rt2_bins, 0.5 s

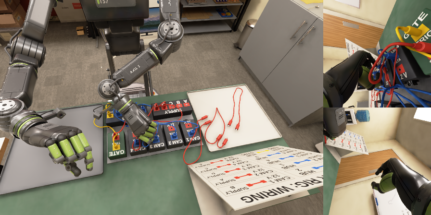R 733 -123 246, 81 34 -48, -1 82 57, 13, tips 15 27 124, 15 67 125, 6 43 74, -10 41 66, -22 39 59. L 601 63 87, 4 61 -79, -97 -15 -16, 12, tips 17 -28 106, 18 -66 108, 6 -44 75, -10 -40 66, -21 -39 60. Base. Camera 848 23 625, -54 16 -82, 21 98 5

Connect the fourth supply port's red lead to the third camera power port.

0 128 128 128 128 128 128 220 128 128 128 128 128 128 128 128 128 128 128 128 128 128 128 128 129 116 128 128 128 222 128 128 128 128 128 128 128 128 128 128 128 128 128 128 128 128 128 128
